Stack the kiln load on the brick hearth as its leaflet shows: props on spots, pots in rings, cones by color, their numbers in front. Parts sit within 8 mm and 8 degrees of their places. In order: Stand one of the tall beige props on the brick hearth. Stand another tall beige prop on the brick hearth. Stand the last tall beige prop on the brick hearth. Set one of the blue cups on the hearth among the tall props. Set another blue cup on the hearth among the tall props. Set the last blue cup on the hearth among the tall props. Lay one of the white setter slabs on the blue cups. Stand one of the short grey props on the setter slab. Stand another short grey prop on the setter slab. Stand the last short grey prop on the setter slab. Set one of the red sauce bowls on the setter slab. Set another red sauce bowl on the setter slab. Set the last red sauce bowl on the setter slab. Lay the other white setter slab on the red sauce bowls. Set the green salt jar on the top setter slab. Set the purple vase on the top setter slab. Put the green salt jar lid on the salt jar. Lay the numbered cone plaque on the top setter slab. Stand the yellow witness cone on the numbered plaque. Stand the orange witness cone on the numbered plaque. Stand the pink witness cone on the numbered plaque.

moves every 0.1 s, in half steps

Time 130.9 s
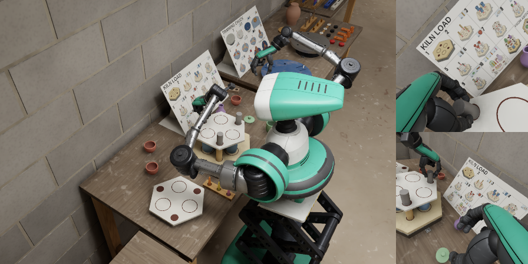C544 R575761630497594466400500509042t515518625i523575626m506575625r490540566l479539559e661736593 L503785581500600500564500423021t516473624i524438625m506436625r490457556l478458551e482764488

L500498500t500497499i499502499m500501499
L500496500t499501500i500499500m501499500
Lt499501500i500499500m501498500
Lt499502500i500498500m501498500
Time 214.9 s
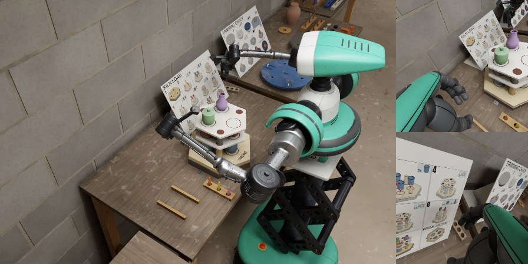C544 R534786662500600500492500600060t515509624i524584625m506584625r490540566l478539559e621749642 L479739494531594514543500410025t515473625i524433625m507433625r490460566l479460559e540718422

R549596582500548500500e514522497
R551594582502546500500e507524493
R551592582502540500500e503524492
R549592578500530500500
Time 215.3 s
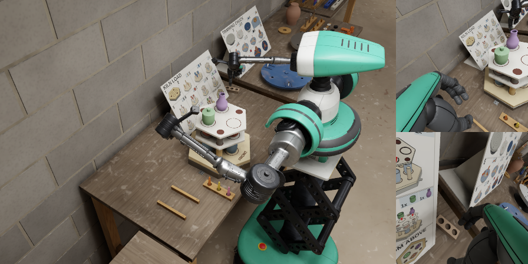C544 R544807680500600500525500597060t515509624i524584625m506584626r490540566l478539559e622754641 L479739494531594514543500410025t515473625i524433625m507433625r490460566l479460559e540718422

R542586569500518500500
R526574544502508502500
R512556519
R502530506
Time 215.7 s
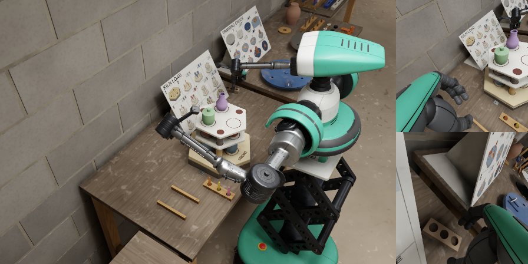C544 R551823690500600500534500594060t515509624i524584625m506584626r490540566l478539559e622758639 L479739494531594514543500410025t515473625i524433625m507433625r490460566l479460559e540718422

hold
R498498498500500500500
hold
R496498502t500505500i500496500m500496500
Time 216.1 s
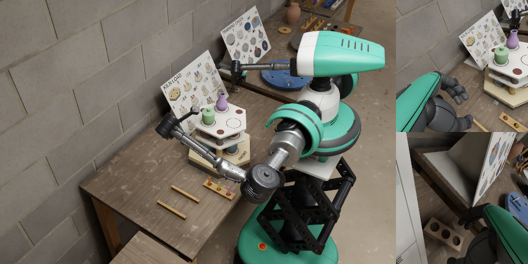C544 R551824690500600500534500594060t515509624i524584625m506584626r490540566l478539559e622759639 L479739493531594514543500410025t515473625i524433625m507433625r490460566l479460559e540718422

R485498509t500506500i500495500m500495500
R475502516m500495500
R477514516t500504500i500495500m500495500
R485528509t500504500i500495500m500495500
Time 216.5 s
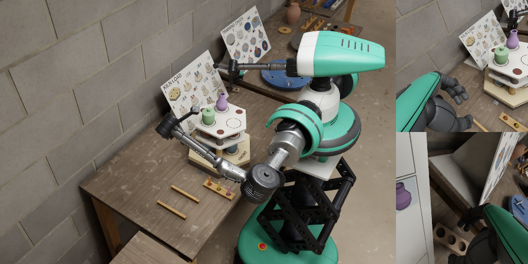C544 R547825693500600500534500594049t515515624i524579626m506579626r490540566l478539559e616759637 L478739493531594514543500410025t515473625i524433625m507433625r490460566l479460559e540718422

R494534504t500504500i500495500m500495500
R500528500t500504500i500495500m500495500
R502516500t500504500i500495500m500495500
Rt500504500i500495500m500495500
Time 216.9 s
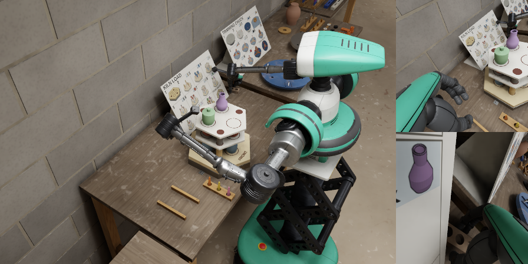C544 R546831693500600500534500594038t515519624i524572626m506572626r490540566l478539559e613760635 L479739494531594514543500410025t515473625i524433625m507433625r490460566l479460559e540718422

Rt500504500i500494500m500495500
Rt500504500i500494500m500494500
Rt500504500i500494500m500494500
Rt500499500i500499500m500494500
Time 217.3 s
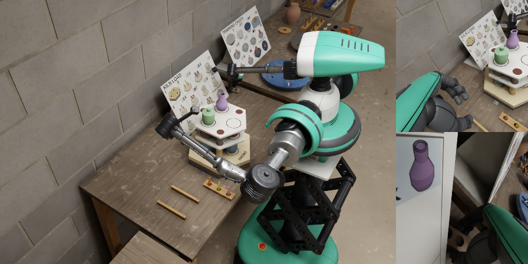C544 R546831693500600500534500594030t515522625i524567626m506567626r490540566l478539559e613760635 L479739493531594514543500410025t515473625i524433625m507433625r490460566l479460559e540718422

Rt500505499i500497499m500498499
Rt500511498i499495499m500497498r500500498l501500498
Rt501517496i499493498m500495497r500500497
Rl501500497
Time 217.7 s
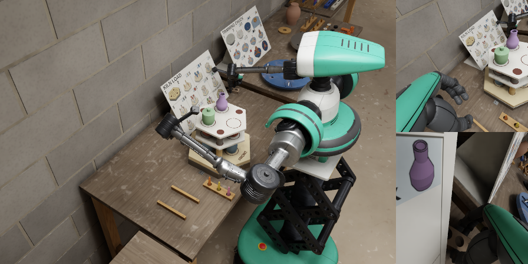C544 R546831693500600500534500594028t515523624i524566626m506566626r490540565l479539558e613760635 L478739493531594514543500410025t515473625i524433625m507433625r490460566l479460559e540718422

R500492500t501516496i499492497m500492497r500500497
R500472498t501515497i499491498r500500497l500500498
R501446492500494500500r500500497l500500498e526480522
R505424469500480500500r500500497l500501498e557474533
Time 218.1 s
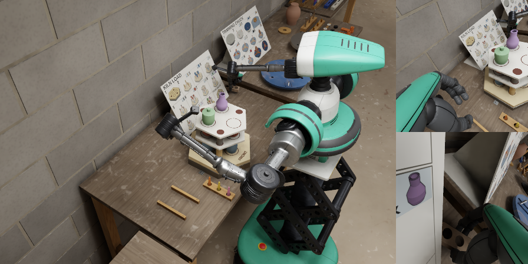C544 R546825693499600500532500595027t515524624i524565626m507566625r490540561l479539555e616759637 L478739494531594514543500410025t515473625i524433625m507433625r490460566l479460559e540718422

R514420447500466500500e579474537
R518434430500452500500i499492498r500501497l500501498
R518452424498442498500
R516462424498434498500
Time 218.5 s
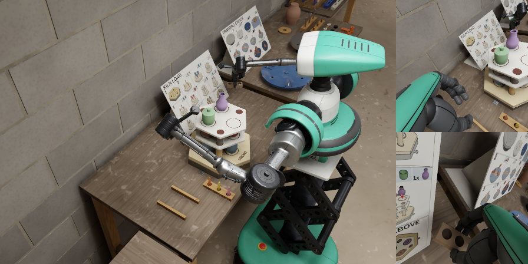C544 R548812681499600501506499600027t515523624i524565626m507566625r490540559l479540553e634754643 L479739493531594514543500410025t515473625i524433625m507433625r490460566l479460559e540718422

R516466428498432500500t502516497r499501498l500501498
R516468430498430500500
R514466431498430500500
R514466431498430500500r500502499
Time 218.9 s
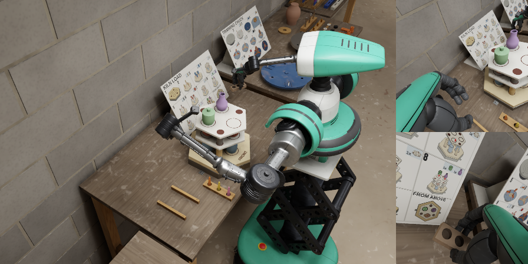C544 R552804665500600500453500588027t515524625i524565626m507566625r490541556l478542551e649748645 L479739494531594514543500410025t515473625i524433625m507433625r490460566l479460559e540718422

R514466431500432500500
R514466431500432500500
R514466431498430500500
R514466433498430500500
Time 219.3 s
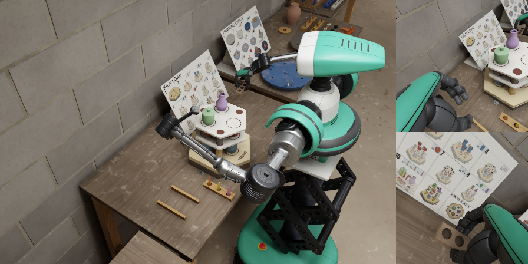C544 R555798650500600501416500555027t515524625i524565626m507566625r490543556l478542551e660742644 L479739493531594514543500410025t515473625i524433625m507433625r490460566l479460559e540718422

R514466433498430500500
R514466431498430500500
R512464431498430500500
R510464431498432502500
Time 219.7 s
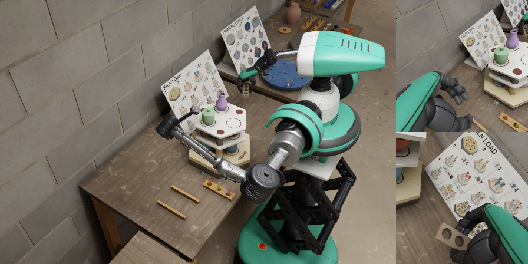C544 R558791635501600500400500508027t515524625i524565626m507566625r490543556l478542551e666737643 L479739493531594514543500410025t515473625i524433625m507433625r490460566l479460559e540718422

R508464431498432502500e496488502
R506464431500430500500
R502464432500430500500
R498466432498430500500
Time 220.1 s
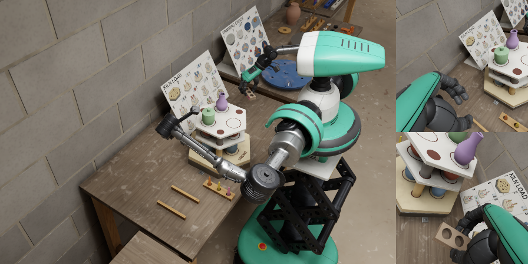C544 R559784621500600501409500459027t515524625i524565626m507566625r490543556l478542551e663736644 L479739493531594514543500410025t515473625i524433625m507433625r490460566l479460559e540718422

R496464432498430500500
R494464430498432500500
R490464431498432500500
R486464431500430498500
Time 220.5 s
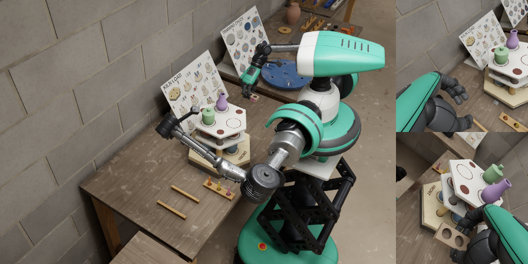C544 R558777608499600500434500424027t515524625i524565626m507566625r490543556l478542551e650740647 L479739494531594514543500410025t515473625i524433625m507433625r490460566l479460559e540718422

R484464433500430498500e402510502
R480462433500432500500
R478464434500434500500t503516496m499493498
R476466434500432500500
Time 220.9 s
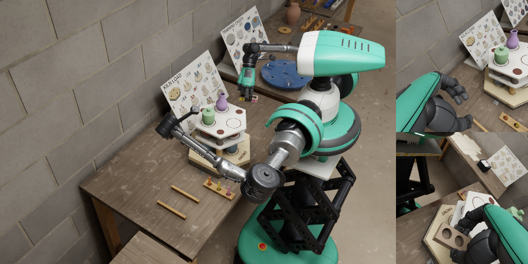C544 R554769592500600500486500401027t516523625i524565626m506566625r490543556l478542551e629742646 L479739494531594514543500410025t515473625i524433625m507433625r490460566l479460559e540718422

R471466438500432500500
R467466439500432500500
R467466439500434500500
R467466439500434500500e393472441
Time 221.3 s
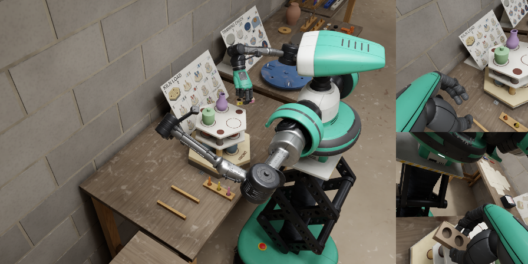C544 R548763581500600500529500404027t517524625i524566626m506566626r490543556l478542551e604741637 L478739494531594514543500410025t515473625i524433625m507433625r490460566l479460559e540718422

R465466437500434500500e400450436
R460470429500436500500e410430429
R458482427500442500500t500516496m500494498e423422424
R464514435500456500500e440442431
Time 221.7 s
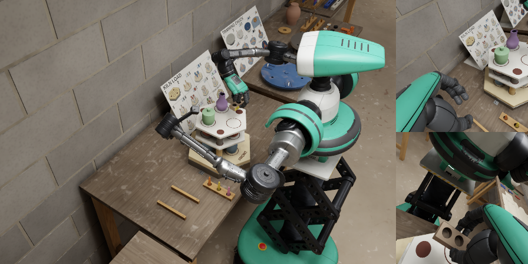C544 R539756565500600500573500432027t517524625i524566626m506566626r490543556l478542551e585728622 L478739494531594514543500410025t515473625i524433625m507433625r490460566l479460559e540718422

R472544450502472502500e462472449
R484564473500486502500e482504473
R493560491e493520491
R500536500e500516500
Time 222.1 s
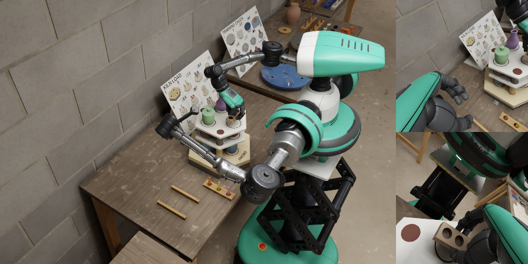C544 R535767558500600500582500443027t516524625i524566626m506566626r490543556l478542551e579726615 L478739493531594514543500410025t515473625i524433625m507433625r490460566l479460559e540718422

R502512500
hold
hold
R502516496502500498500
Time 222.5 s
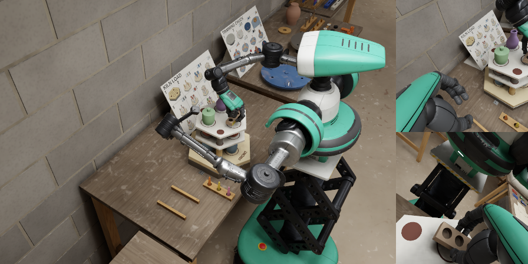C544 R535769558500600500582500443027t516524625i524566626m506566626r490543556l478542551e579727615 L479739493531594514543500410025t515473625i524433625m507433625r490460566l479460559e540718422

R501530492504500496500
R501524494
hold
hold
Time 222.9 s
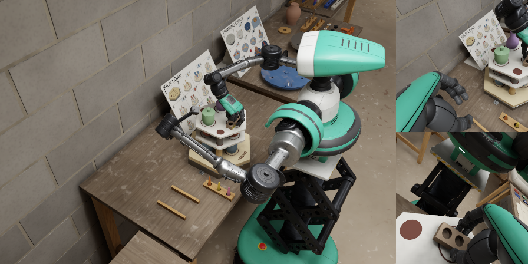C544 R535773557502600502582499443027t516524625i524566626m506566626r490543556l478542551e579729614 L478739493531594514543500410025t515473625i524433625m507433625r490460566l479460559e540718422

hold
Rt501508498i499496499m500497499
R500498500t499500500i500499500m500499500
Rt500499500i500501500m500501500
Rt500499500i500502500m500502500
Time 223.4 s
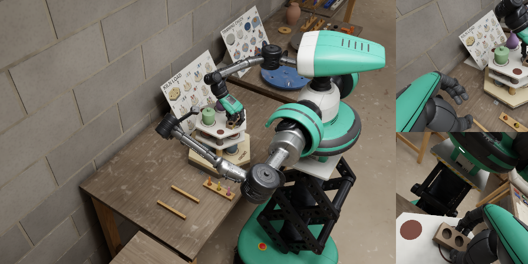C544 R535773557502600502582500443029t515522625i524566626m506566626r490543556l478542551e579729614 L478739493531594514543500410025t515473625i524433625m507433625r490460566l479460559e540718422

Rt500499500i500503500m500503500
Rt500498500i500503500m500503500
Rt500493500i500509500m500509500r500499504l500499503
R500498500t500492499i500510499m500510499
